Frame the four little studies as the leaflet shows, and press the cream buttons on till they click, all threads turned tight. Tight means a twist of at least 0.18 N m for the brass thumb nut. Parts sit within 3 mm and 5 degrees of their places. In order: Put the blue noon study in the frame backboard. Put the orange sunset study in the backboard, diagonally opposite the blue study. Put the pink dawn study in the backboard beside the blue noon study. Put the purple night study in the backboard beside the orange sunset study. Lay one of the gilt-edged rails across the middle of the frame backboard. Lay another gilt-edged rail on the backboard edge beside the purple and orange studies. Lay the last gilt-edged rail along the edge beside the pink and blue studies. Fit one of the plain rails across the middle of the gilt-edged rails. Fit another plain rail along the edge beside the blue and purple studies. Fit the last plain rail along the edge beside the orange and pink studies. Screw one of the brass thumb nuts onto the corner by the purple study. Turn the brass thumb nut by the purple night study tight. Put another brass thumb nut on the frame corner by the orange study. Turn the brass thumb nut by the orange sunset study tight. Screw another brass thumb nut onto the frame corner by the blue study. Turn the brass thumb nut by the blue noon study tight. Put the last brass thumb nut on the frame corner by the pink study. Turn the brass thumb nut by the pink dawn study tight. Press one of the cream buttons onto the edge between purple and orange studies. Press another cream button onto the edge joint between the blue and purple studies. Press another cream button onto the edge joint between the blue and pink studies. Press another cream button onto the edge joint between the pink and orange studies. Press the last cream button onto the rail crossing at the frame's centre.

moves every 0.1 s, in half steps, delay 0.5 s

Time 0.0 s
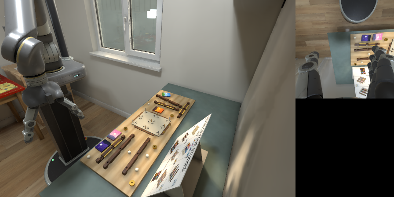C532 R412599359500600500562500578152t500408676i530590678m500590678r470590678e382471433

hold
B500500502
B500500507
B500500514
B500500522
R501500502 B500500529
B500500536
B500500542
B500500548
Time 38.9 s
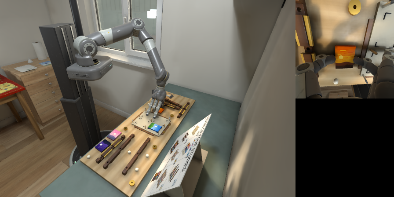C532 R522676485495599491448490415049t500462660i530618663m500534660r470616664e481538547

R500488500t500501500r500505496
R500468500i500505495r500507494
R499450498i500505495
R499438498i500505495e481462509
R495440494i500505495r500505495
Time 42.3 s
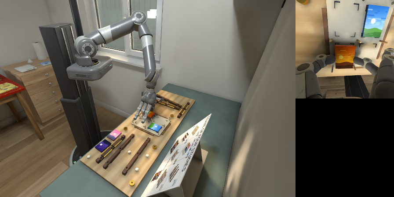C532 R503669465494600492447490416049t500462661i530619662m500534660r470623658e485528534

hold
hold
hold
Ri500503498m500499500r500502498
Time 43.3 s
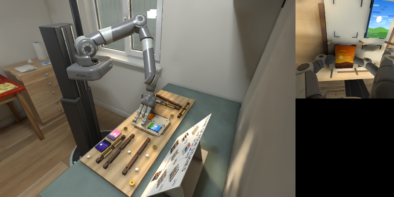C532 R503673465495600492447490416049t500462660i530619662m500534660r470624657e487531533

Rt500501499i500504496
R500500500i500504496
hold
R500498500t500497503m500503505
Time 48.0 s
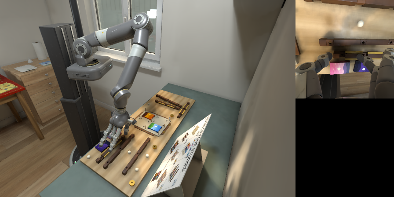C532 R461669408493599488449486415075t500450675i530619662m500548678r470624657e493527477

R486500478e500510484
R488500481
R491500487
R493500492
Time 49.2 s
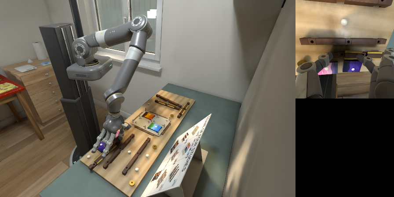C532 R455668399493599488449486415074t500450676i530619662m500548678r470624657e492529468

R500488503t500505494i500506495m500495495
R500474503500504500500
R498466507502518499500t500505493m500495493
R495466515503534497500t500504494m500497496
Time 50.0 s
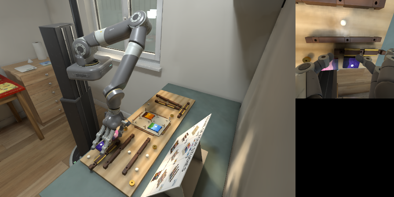C532 R455662399493599488446486417064t500455672i530623659m500543673r470624657e491525470

R486504547503604492500t500499498i500503497m500502500r500502499
R486508544501600492500t500502499i500502498m500497498r500499501
R488510537499584493500t500497498i500506495m500506499r500503498
R491512529499566493500
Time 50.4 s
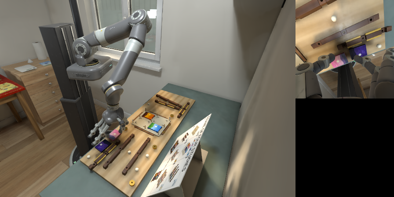C532 R453658406493600495412491453056t500459668i530621660m500538669r470623658e491523474

R495510518499540496500
R497508508500518500500
R498506504500506500500
hold
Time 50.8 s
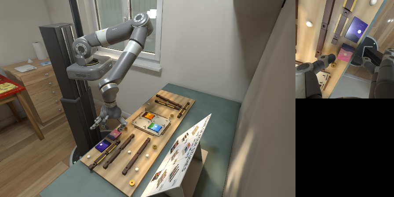C532 R449660416497600500404498527051t500461666i530620662m500535668r470623659e493527478

hold
R500500500
hold
hold
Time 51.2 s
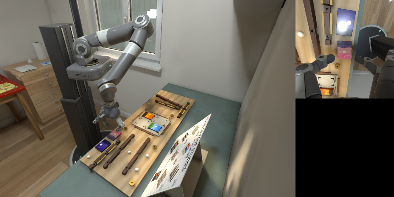C532 R448662419500600500415500552057t500459665i530624658m500539667r470625657e494529480

R500506500
R503512500
R503528500
R500542500e511542491
R500548500e511548491
R500544500e508544491
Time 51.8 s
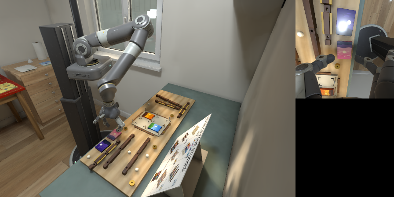C532 R448662419500600500415500552057t500459665i530624657m500540667r470625657e494529480

R500530500500500500500
R500518500
hold
Rt500499501
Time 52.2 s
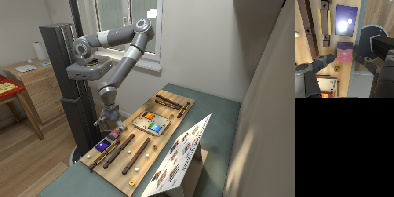C532 R449668419500600500415500552058t500459665i530624657m500540667r470625657e496535478

hold
hold
Rt500504495m500495493
Rt500505493
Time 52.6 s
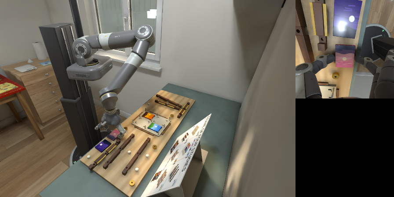C532 R449675419500600500415500552057t500459665i530624657m500540667r470625657e497541477

Rm500495495
Rt500501500m500499501r500499501
Rt500498505i500497502m500499502r500496503
Rt500498505i500495504m500498500r500494505
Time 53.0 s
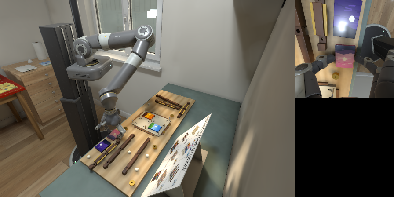C532 R449675419501600499415501552057t500459665i530624657m500539667r470625657e497541477

Rt500500502i500495504r500494505
Rt500502499i500499501m500497498r500492506
Rt500502498i500501499m500498498r500493505
Rr500494504
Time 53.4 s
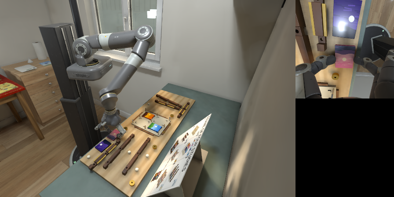C532 R449675419500600500415500552049t500463659i530624658m500535662r470625657e497542477

Rr500496503
Ri500498501m500498499
Rt500502498i500496503m500497499
Ri500496503
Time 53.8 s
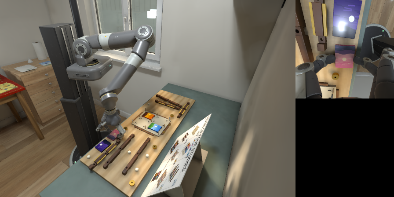C532 R449675419500600500415500552049t500462662i530615665m500534661r470616664e497542477

R500498500t500502498i500496503
Ri500498501
hold
Rt500502499i500499500
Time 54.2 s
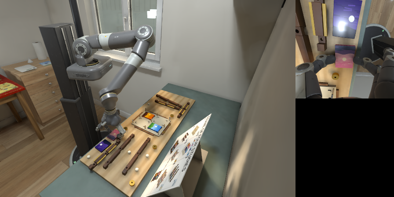C532 R449675419500600500415500552048t500462661i530615665m500533660r470611668e497542477

hold
hold
Ri500503498r500503498
hold
Ri500503498r500503498
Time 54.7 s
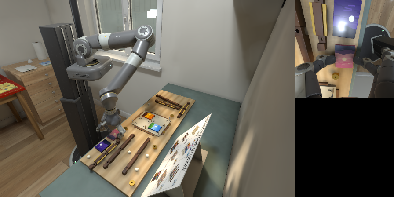C532 R449675419500600500415500552047t500463659i530611668m500533660r470611668e497541477

Ri500503498r500503498
Ri500503498r500503498
Ri500503498r500503498
Ri500503498r500503498
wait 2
R500494500i500509492r500505495
R500484500
R500464500r500505495
R500446500
R501440502500498500500r500505495
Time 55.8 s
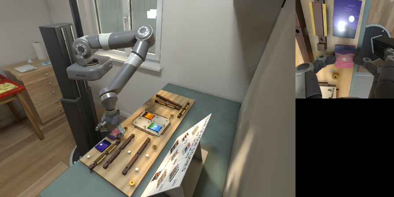C532 R449675419500600500415500552047t500463659i530617663m500533660r470618663e497541477

R504444502500492500500
R515462505500474500500
R526484512501454502500
R540496515501432502500
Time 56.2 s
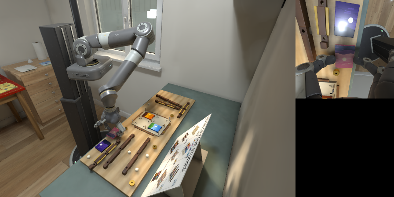C532 R449669419500600500415500552047t500463659i530625656m500533660r470618663e497538478

R548498519500414500500e497482532
R552500523500406500500e495482534
R557500525500402500500e492480531
R558500523500400500500e490476528
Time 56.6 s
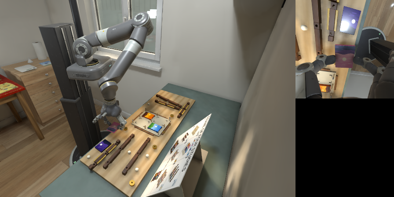C532 R451659420500600500408500539047t500463659i530626655m500533660r470618663e494526482

R555500523502400499500e490478522
R555500523502402499500
R558500523500402500500
R557500525500402500500
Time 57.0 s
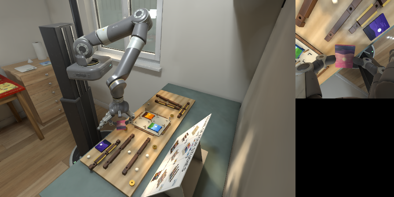C532 R462659425500600500403500474047t500463659i530626655m500533660r470618663e493522489

R555500523500400500500
R555500523502400499500
R555500523502402499500e491482505
R557500522500402500500
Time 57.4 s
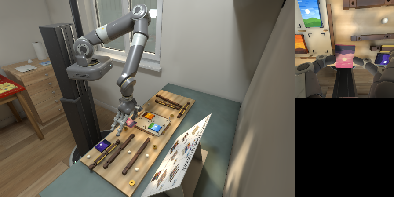C532 R474659430500600500448500414047t500463659i530626655m500533660r470618663e491517494

R557500525500402500500
R555498523500400500500
R554498522500400500500
R557500522502402499500e495490491
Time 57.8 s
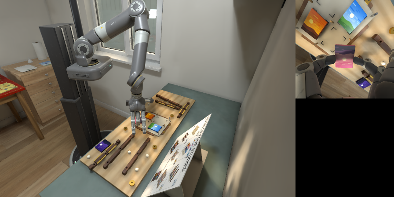C532 R487659436500600500523500403047t500463659i530626655m500533660r470618663e488512496

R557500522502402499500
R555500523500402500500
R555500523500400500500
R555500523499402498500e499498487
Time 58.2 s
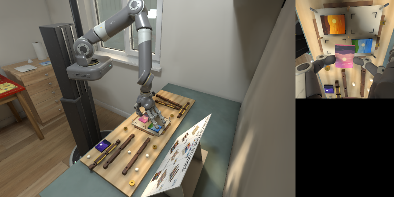C532 R499659441499600500584500446047t500463659i530626655m500533660r470618663e486509496

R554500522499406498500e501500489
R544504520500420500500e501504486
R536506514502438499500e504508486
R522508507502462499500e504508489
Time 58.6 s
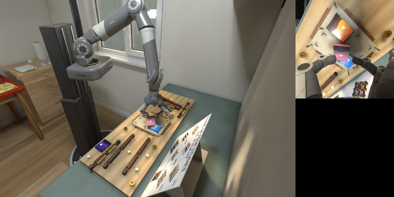C532 R511659446499600500598501519043t500465658i530626655m500531660r470618663e485507493

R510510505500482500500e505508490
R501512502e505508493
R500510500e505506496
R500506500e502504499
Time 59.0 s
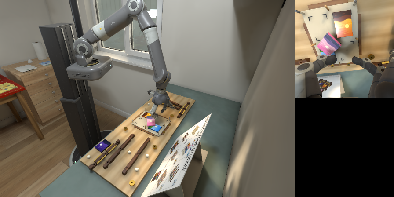C532 R522660451500600500565501576043t500465658i530626655m500531660r470618663e485508491

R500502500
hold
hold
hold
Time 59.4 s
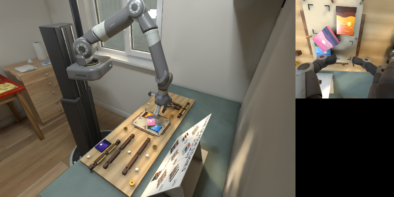C532 R524662451500600500554500584043t500465658i530626655m500531660r470618663e486509489

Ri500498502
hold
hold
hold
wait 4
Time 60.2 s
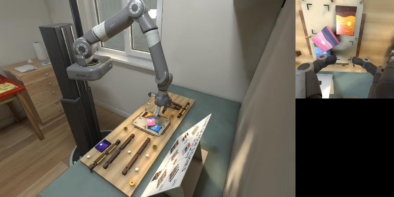C532 R524663451500600500554500584043t500465658i530624657m500531660r470618663e486510489

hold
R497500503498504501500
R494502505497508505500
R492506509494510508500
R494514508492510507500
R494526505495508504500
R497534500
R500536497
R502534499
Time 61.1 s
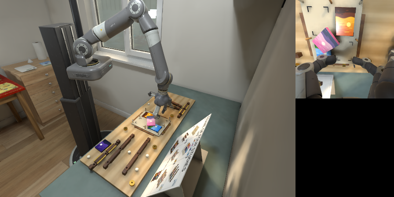C532 R524663452498600499557502582043t500465658i530624657m500531660r470618663e487511491

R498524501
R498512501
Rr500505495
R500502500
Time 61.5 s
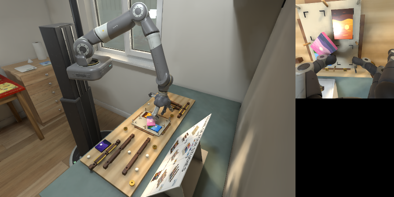C532 R522668453494600496561507579043t500465658i530624657m500531660r470618663e490516495

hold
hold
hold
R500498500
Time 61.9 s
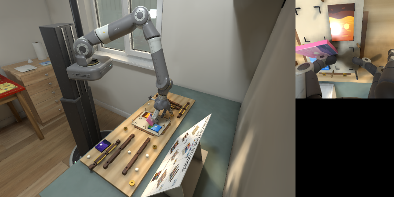C532 R522673453495600496561507579043t500465658i530624657m500531660r470619662e492519494

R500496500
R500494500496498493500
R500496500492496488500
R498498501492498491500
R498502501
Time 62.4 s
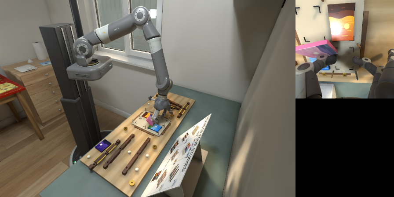C532 R523673453495600496561507579043t500465658i530624657m500531660r470619662e492520494

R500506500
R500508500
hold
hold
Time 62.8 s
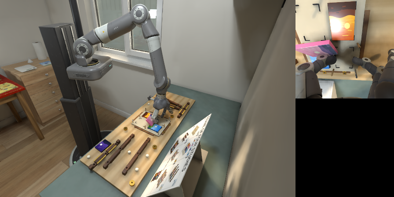C532 R523672453500600492560506580043t500465658i530624657m500531660r470619662e490517493

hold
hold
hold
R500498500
